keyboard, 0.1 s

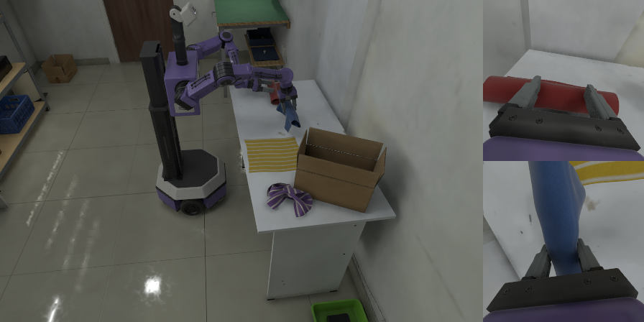R 257 983 1484, 21 98 4, -96 21 -16, 50. L 182 1039 1827, 98 21 5, 5 0 -100, 85. Base. Camera 1102, -1 68 73, 100 1 0

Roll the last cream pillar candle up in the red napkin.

R> x10 L> d5
